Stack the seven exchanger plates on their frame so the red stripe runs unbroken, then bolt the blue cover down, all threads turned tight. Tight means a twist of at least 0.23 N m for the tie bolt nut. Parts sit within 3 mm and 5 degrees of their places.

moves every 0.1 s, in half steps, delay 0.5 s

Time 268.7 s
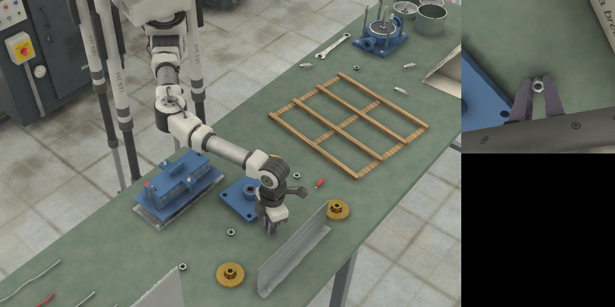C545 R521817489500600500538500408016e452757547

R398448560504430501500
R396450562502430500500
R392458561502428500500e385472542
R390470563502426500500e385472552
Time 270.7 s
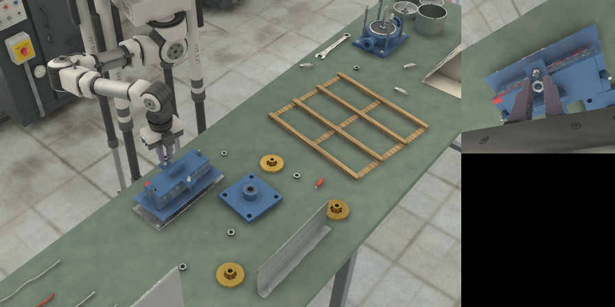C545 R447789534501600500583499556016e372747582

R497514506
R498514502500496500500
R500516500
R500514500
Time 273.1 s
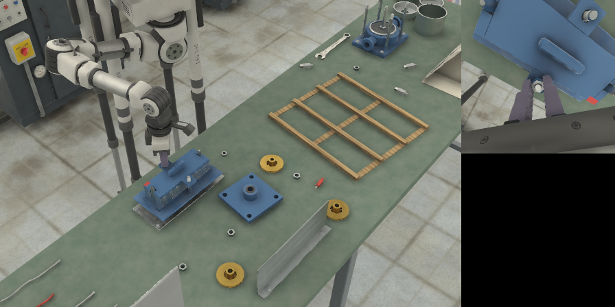C545 R446795536501600501496501400016e372734587

R498500500498620500500e498506500
R498500500500620502500e498502500
R498500500500620500500e500498502
R498500500500620500500e500502500
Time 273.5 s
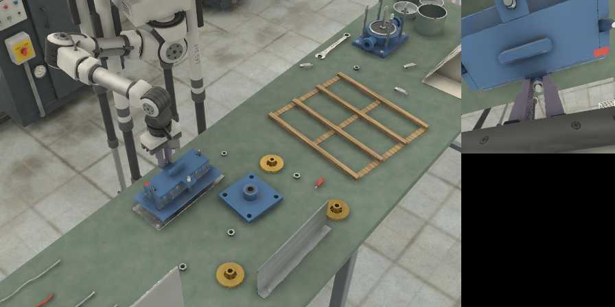C545 R446795536501600501421501439016e373730588

R498498500500620502500
R498500500500620500500e500500500
R498500500500612500510e498506500
R498498500500572502500
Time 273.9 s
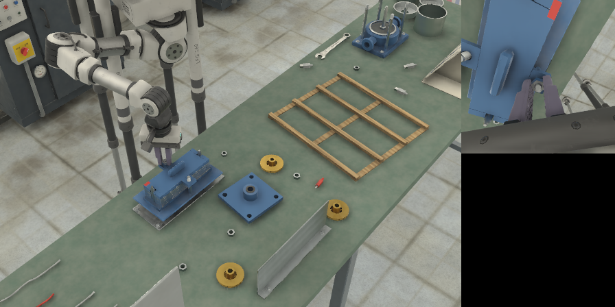C545 R446795536501600501402501521016e373731588

R498498500500528502500
hold
hold
hold
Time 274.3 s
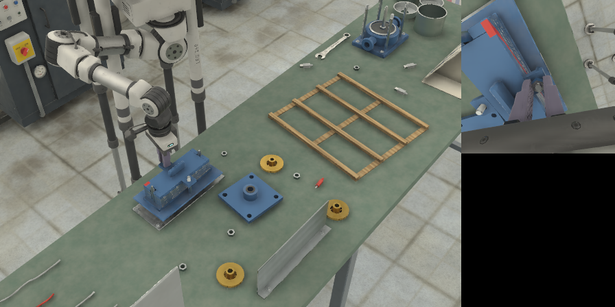C545 R446795536501600500453500588016e373730588

R502502500500492500500
R502502500500452500500
R500500500500408500500e491536493
R500500500500386500500
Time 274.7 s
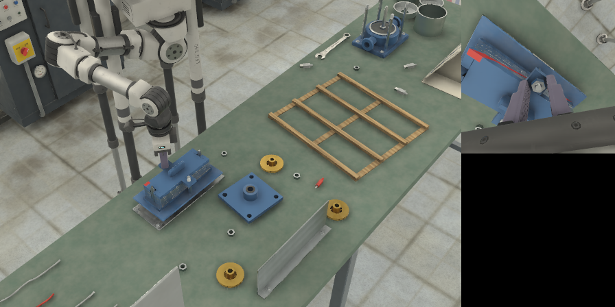C545 R445795536501600500484500599026e373730588

R500502500500380500500
R502502502500380500500
R502500500500380500500
R500500500500382500500e499536490
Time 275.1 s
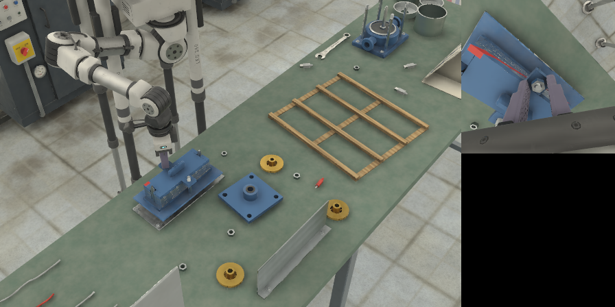C545 R445795536500600500470500596026e373731588

R500500500500382500500
R500502500500380500500
R500500500500380502500
R500500500500382502500
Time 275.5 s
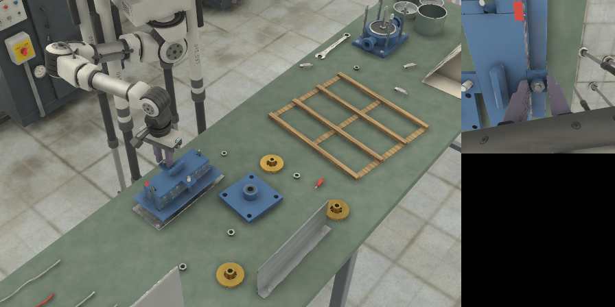C545 R445795536501600500409501541026e371739586

R500502502502382500500e501532492
R500502500502380500500e501516496
R500500500500380500500e500492502
R500498500500382500500
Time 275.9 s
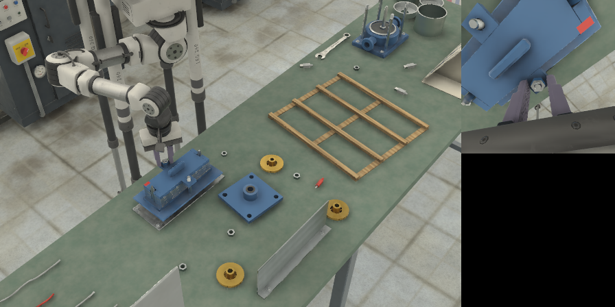C545 R445795536501600500410501457026e370746585

R500500500500382500500
R500502500500380500500e500496502
R500500500500380500500e499486504
R500498500502380500500
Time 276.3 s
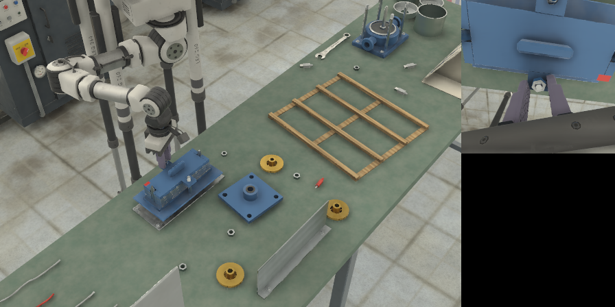C545 R445795536501600500474501403026e371750584

R500500500502382500500
R500500500500382500500e500500500
R500500500500380500500e499484504
R500500500500380500500
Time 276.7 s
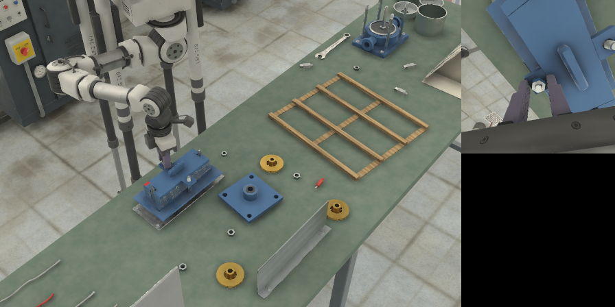C545 R446795536501600500557499418026e370750584

R500500500500388500474
R500500500500426500500
R500500500500466500500
R500500500500490500500
